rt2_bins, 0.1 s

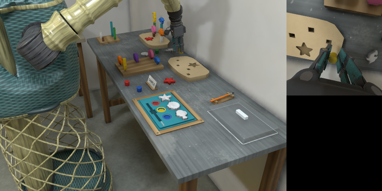R 777 219 869, 12 0 -99, -3 100 0, 26. Base. Camera 262 -1276 1497, 16 84 -52, 98 -21 -4

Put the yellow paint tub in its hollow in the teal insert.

0 119 111 130 129 128 126 204 128 128 128
